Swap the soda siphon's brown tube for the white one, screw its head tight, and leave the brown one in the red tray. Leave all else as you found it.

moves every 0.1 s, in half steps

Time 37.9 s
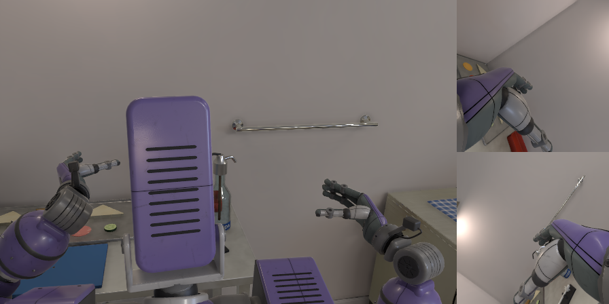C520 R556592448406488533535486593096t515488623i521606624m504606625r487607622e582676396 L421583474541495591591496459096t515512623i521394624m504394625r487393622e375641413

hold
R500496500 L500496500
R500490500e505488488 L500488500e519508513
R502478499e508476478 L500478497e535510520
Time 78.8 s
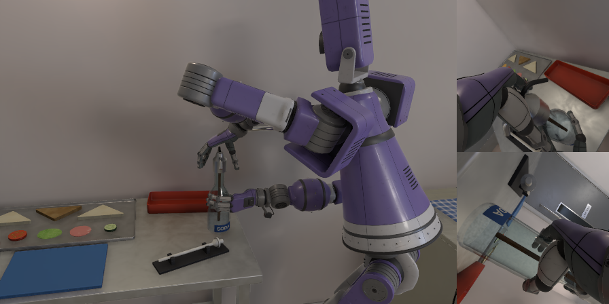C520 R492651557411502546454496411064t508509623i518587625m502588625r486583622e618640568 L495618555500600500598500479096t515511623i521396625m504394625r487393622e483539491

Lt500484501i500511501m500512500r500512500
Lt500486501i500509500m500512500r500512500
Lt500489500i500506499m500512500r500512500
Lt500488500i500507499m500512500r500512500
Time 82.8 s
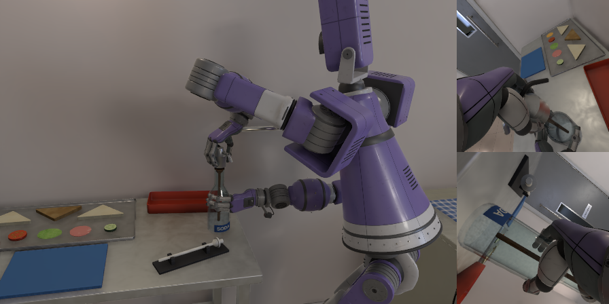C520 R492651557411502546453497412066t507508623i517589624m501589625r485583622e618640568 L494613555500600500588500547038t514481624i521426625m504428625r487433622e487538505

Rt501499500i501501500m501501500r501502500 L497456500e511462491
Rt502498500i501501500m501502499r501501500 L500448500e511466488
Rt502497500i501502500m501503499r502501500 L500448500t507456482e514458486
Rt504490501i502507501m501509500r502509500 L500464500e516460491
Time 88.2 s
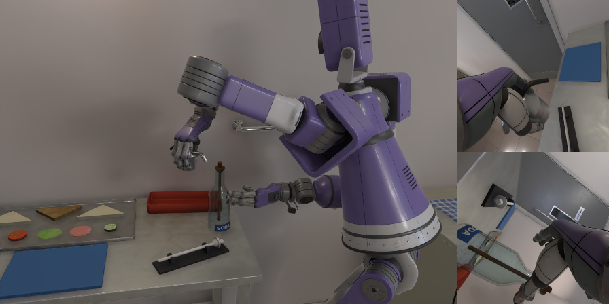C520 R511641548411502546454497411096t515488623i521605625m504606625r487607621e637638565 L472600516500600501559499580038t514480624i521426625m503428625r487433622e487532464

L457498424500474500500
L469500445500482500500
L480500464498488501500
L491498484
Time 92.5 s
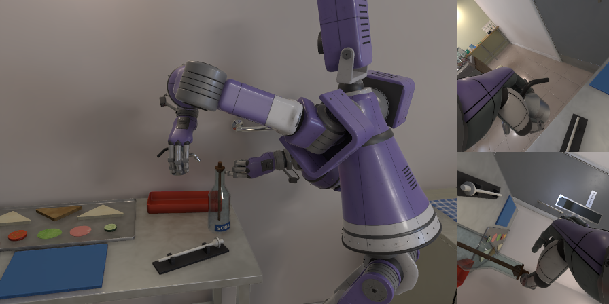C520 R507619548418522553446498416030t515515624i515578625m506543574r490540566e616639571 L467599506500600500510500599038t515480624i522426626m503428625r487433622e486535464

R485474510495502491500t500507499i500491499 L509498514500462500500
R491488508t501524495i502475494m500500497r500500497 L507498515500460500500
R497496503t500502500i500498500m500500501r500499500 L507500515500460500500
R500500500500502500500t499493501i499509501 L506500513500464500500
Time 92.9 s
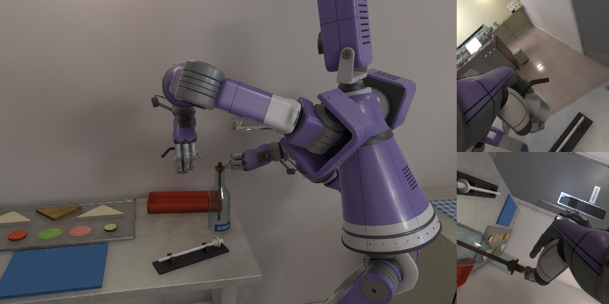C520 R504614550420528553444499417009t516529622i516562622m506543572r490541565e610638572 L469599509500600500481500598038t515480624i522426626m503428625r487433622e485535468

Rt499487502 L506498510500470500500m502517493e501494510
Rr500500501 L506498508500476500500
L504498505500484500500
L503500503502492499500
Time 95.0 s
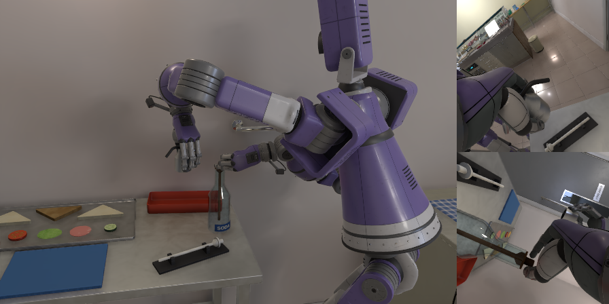C520 R496617555420528553444500417008t515530624i515563625m506543575r490540566e605636576 L470599512500600500460500592038t515481624i522426626m505428625r487433622e485535470

Rt500503500i500496500
Rt500503500i500496500
Rt500504500i501496500
Rt500504500i501495500
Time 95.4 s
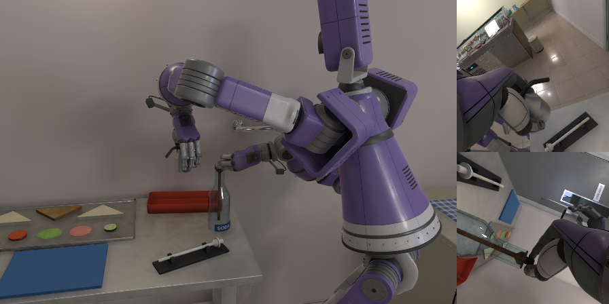C520 R496617555420528553444500417004t515533624i516560626m506543575r490540566e606636576 L470599512501600500460500592038t516480624i522426626m505428625r487433622e485535470

Rt500504499i500496499m500500499r500500499
Rt501511496i502488495m500500497r500500497
Rt502519492i503481491
Rt502520492i503481491m500500497r500500497
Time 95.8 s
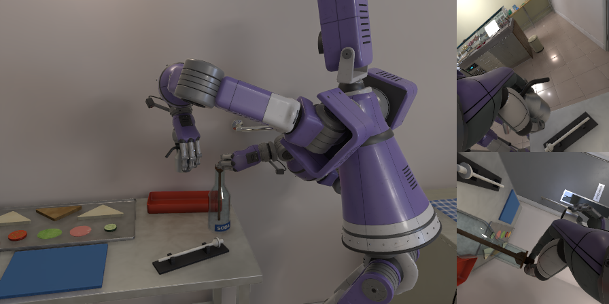C520 R496617555420528553444500417001t515534624i516557625m506543572r490540564e606636576 L470599512501600500460500592038t516480624i522426626m505428625r487433622e485535470

Rt502521492i503481492m500500497r500500497
Rt502520493m500500497r500500497
R500494500m500500497r500500497
R499486498m500500497r500500497
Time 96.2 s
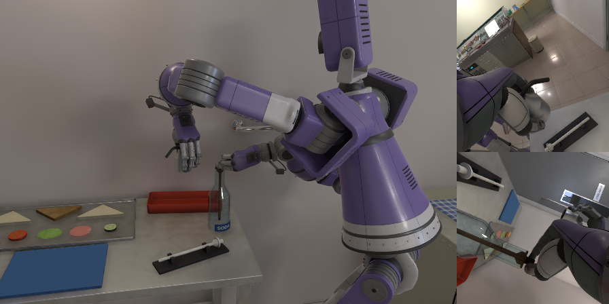C520 R496617555420528553444500417001t515535624i516557625m506544569r490540560e605636576 L470599512500600500460500592038t516480624i522426626m505428625r487433622e485535470

R499466498
R500446500500502500500m500500497r500501498
R500422500e440478522
R499406498m500500497r500501498e420460544
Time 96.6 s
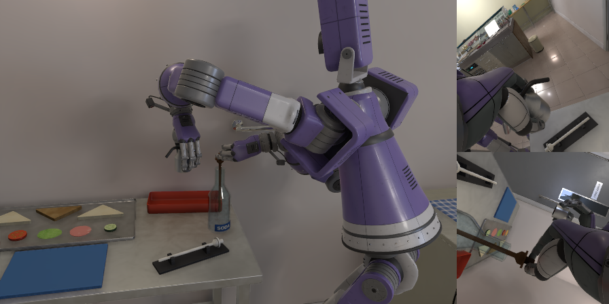C520 R496606555421528554444500417001t515535624i516557625m507544566r490541558e598634578 L470599512500600500460500592038t516480624i522426626m505428625r487433622e485535470

R500394500e404436563
R500388500e399414572
R500384500m500501498r499502499e399394575
R500388500e409380569
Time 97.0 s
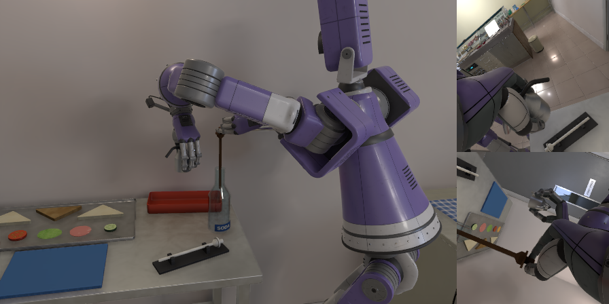C520 R496583555421528554444500417001t515535624i516557625m507544564r490542556e577617593 L470599512500600500460500592038t516480624i522426626m505428625r487433622e485535470

R498392501497502500500e423374560
R497400503496504501500e440374550
R492418506491510502500e459398532
R491442511484514503500e475428516
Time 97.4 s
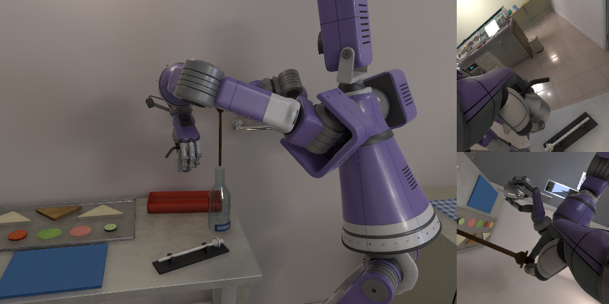C520 R495563556423529556441497419001t515535624i516557625m507545563r489543556e564593603 L470599512500600500460500592038t516480624i522426626m505428625r487433622e485535470

R487472516478520505500e488458510
R487498522475524505500e496480508
R487516524471526503500e502494506
R487528524470526502500e503514497
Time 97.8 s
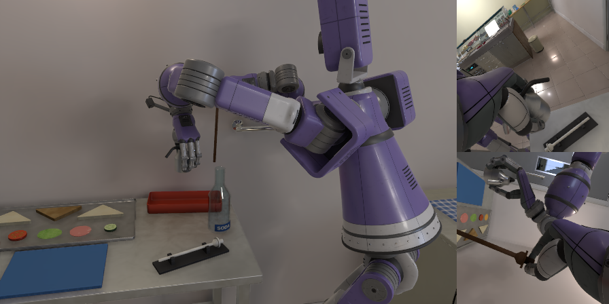C520 R493561560431538562429482432001t515535624i516557625m507545563r489543556e563587604 L470599512500600500460500592038t516480624i522426626m505428625r487433622e485535470

R486536527470526502500
R486540527472524500500
R488542526472524500500
R488546526472526500500
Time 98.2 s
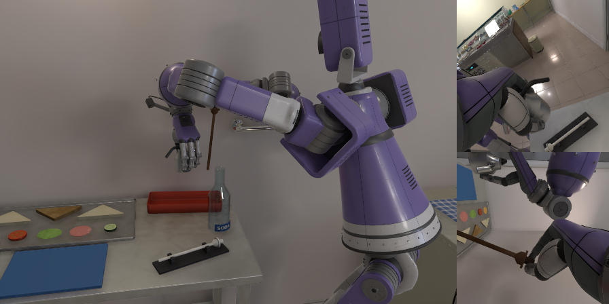C520 R491569565441550564419470449001t515535624i516557625m507545563r489543556e564594602 L470599512500600500460500592038t516480624i522426626m505428625r487433622e485535470

R489550527472526500500
R488550529472526500500
R488550529472526500500
R489552527472526500500
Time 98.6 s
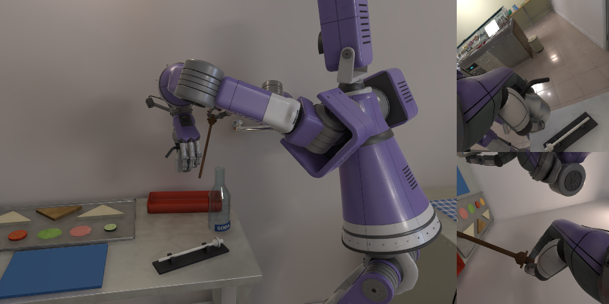C520 R488581572455565561411461476001t515535624i516557625m507545563r489543556e566602598 L470599512500600500460500592038t516480624i522426626m505428625r487433622e485535470

R489554527472526500500
R490554529472526500500
R490556529472526500500
R489556527472526500500
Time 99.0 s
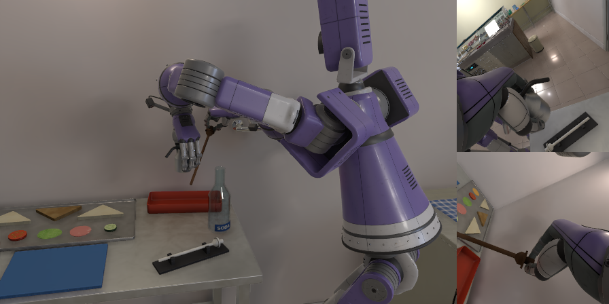C520 R487593577466577554409458501001t515535624i516557625m507545563r489543556e569610593 L470599512500600500460500592038t516480624i522426626m505428625r487433622e485535470

R489556527472526500500e513524484
R490558529472526500500e511522485
R490558529473526502500
R492560528473526502500
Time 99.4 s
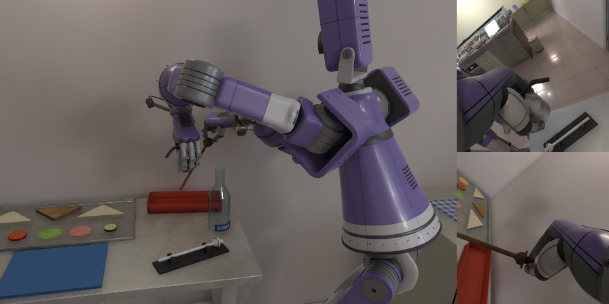C520 R485606583475587542412461527001t515535624i516557625m507545563r489543556e572615589 L470599512501600500460500592038t516480624i522426626m505428625r487433622e485535470

R491558526473526502500t504520493
R492560528472528500500
R492562528472528500500
R494562526473528502500e507512484
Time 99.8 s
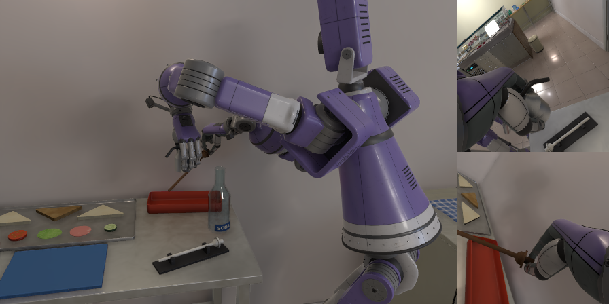C520 R483619588481594528420469551001t516535624i516557625m507545563r489543556e573619584 L470599512500600500460500592038t516480624i522426626m505428625r487433622e485535470

R494562526474528501500e506504500
R494560526476528502500e503500503
R494562524476528502500e502506493
R495560522473530502500e502502496
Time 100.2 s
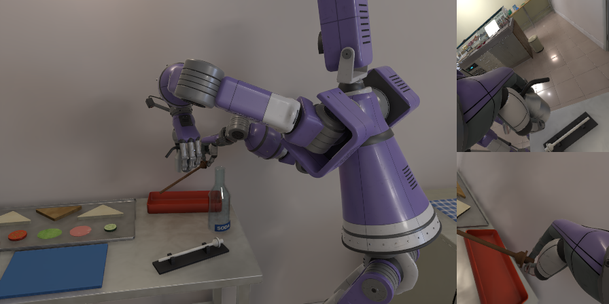C520 R482630593484597515431478569001t516535624i516557625m507545563r489543556e574620583 L470599512500600500460500592038t516480624i522426626m505428625r487433622e485535470

R495562522473530502500e500498503
R495558522476530502500e497498500
R497560521477530501500e497498503
R497558518476530502500e494496502
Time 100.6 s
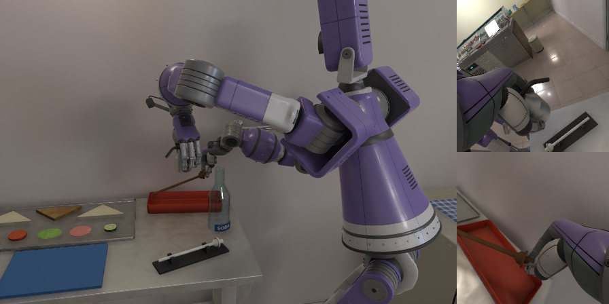C520 R481645597484599498451494587001t516535624i516557625m507545563r489543556e574620584 L470599512500600500460500592038t516480624i522426626m505428625r487433622e485535470

R499556517479530502500e495494504
R498556513481530503500e494492502
R499552508484524503500e495492507
R501544507488518502500e496494508
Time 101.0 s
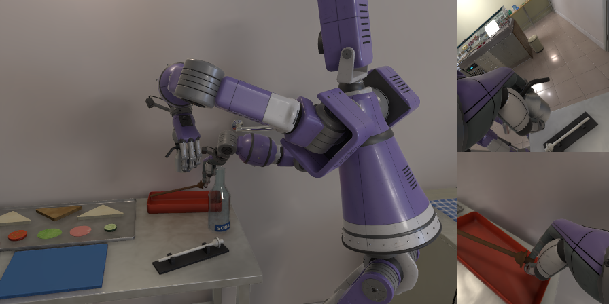C520 R480656599481597488470506595001t516535624i516557625m507545563r489543556e573618584 L470599512500600500460500592038t516480624i522426626m505428625r487433622e485535470

R501532504493510501500e498496507
R500520503497504500500
R498508501
hold
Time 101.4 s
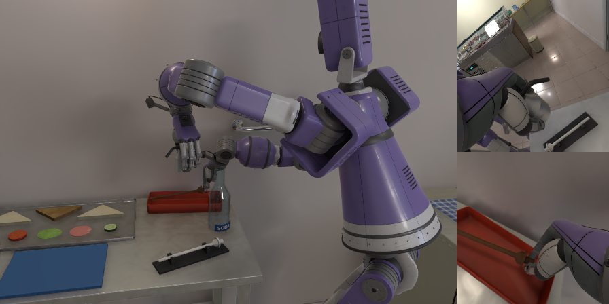C520 R480661600480597486475509596001t516535624i516557625m507545563r489543556e572618585 L470599512500600500460500592038t516480624i522426626m505428625r487433622e485535470

hold
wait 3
R501498502
hold
hold
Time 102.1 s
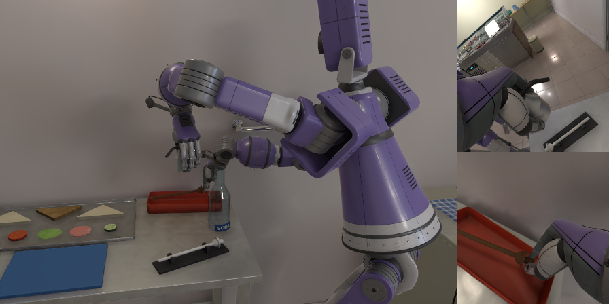C520 R480661600480597486474509596001t516535624i516557625m507545563r489543556e572618585 L470599512501600500460500592038t516480624i522426626m505428625r487433622e485535470

hold
R502508499
R502518499
R500532497
R500538497498498501500
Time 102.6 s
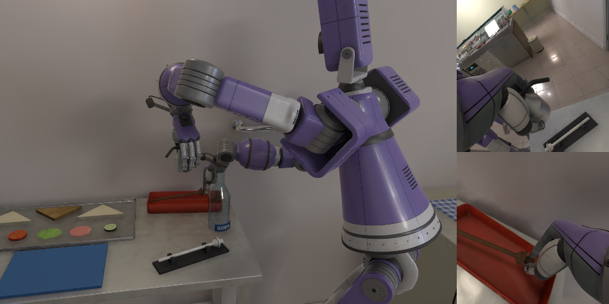C520 R481665600480597486474509596001t516535624i516557625m507545563r489543556e573619584 L470599512500600500460500592038t516480624i522426626m505428625r487433622e485535470

R502542499
R500536500e501500502
R500528500e498496507
R501516502e499496508
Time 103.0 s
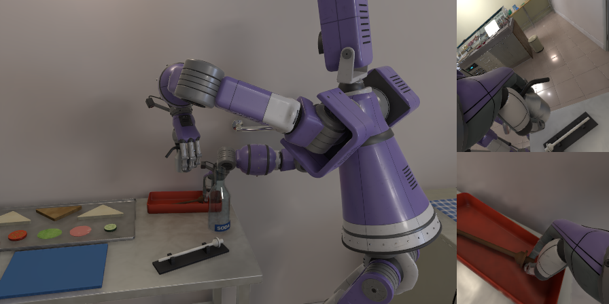C520 R481672600480597485474510596001t516535624i516557625m507545563r489543556e573619584 L470599512500600500460500592038t516480624i522426626m505428625r487433622e485535470

R501508502e500498506
R500502500
hold
Lt506457483m500517493
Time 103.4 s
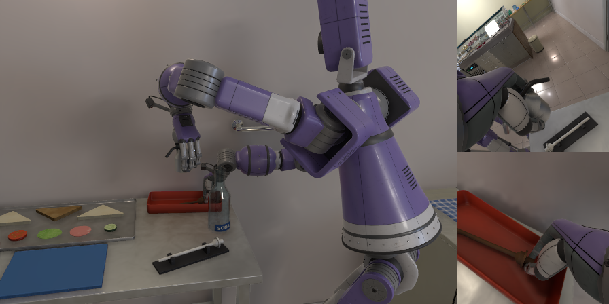C520 R481673600480597485474510596001t516535624i516557625m507545563r489543556e573619585 L470599512500600500460500592038t516480624i522426626m505428625r487433622e485535470

Rt501515495i502486495
Rt501505499i501495499
Rt500499500i500501500
Rt500499500
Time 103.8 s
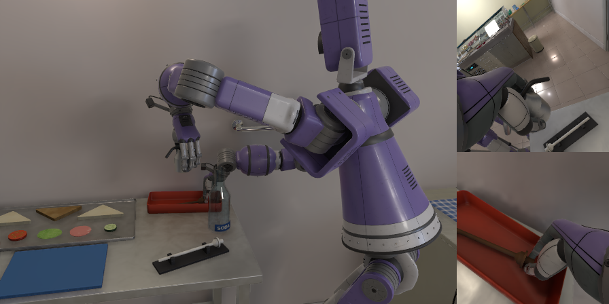C520 R481673600480597485474510596003t516534624i516559625m507545563r489543556e573619585 L470599512500600500460500592038t517481624i522426626m505429625r487433622e485535470

Rt500498500i500502500
Ri500502500
Rt500495500i499506500m500500502r500499502
Rt500489500i499511500r500499505
